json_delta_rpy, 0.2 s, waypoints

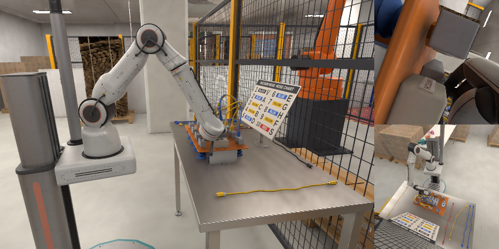R 654 63 1008, 87 41 -28, -42 91 4, 0, tips 22 51 153, 27 80 157, 9 64 89, -14 61 79, -31 59 72. Base. Camera 123 -958 1368, 30 91 -28, 95 -32 -1

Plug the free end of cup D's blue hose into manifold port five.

{"arm": {"position": {"x": 0.5, "y": 1.1, "z": 0.6}, "rotation": {"roll": 0.1, "pitch": -0.2, "yaw": 0.1}, "thumb": {"thumb_x": -0.6, "thumb_y": -0.4, "thumb_z": -0.5}, "index": {"index_x": -0.8, "index_y": 1.0, "index_z": 0.0}, "middle": {"middle_x": 0.0, "middle_y": -0.2, "middle_z": 0.4}, "ring": {"ring_x": -0.4, "ring_y": -0.4, "ring_z": 0.1}, "little": {"little_x": 0.7, "little_y": -0.3, "little_z": 0.5}}, "base": {"forward": 0.0, "left": -0.2, "turn_left": 0.0}}
